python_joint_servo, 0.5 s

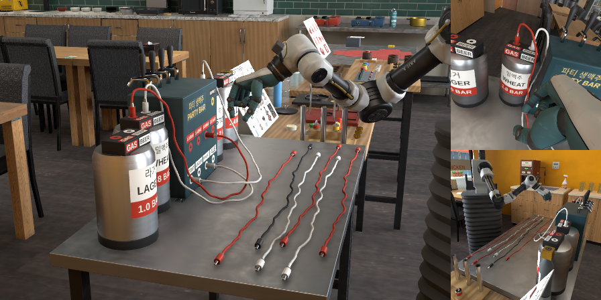R joints 12 44 117 16 -83 76, 505 -432 278, 41 16 -90, 57 -82 11, 11, tips 15 28 124, 15 65 125, 7 43 74, -10 40 66, -21 39 59. Torso joints 360. Base. Camera 1176 833 630, -43 -85 -30, -89 45 0
arm.servo_j([0.215, 0.771, 2.040, 0.280, -1.457, 1.332])
arm.gripper.move(0.011)
arm.move_thumb(0.015, 0.028, 0.124)
arm.move_index(0.015, 0.065, 0.125)
arm.move_middle(0.007, 0.043, 0.074)
arm.move_ring(-0.010, 0.040, 0.066)
arm.move_little(-0.021, 0.039, 0.059)
torso.move(0.360)
base.move(0.000, 0.000, 0.000)

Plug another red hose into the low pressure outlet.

arm.servo_j([0.221, 0.759, 2.045, 0.271, -1.468, 1.324])
arm.move_index(0.015, 0.066, 0.125)
arm.move_little(-0.021, 0.040, 0.059)
base.move(0.001, -0.001, -0.002)
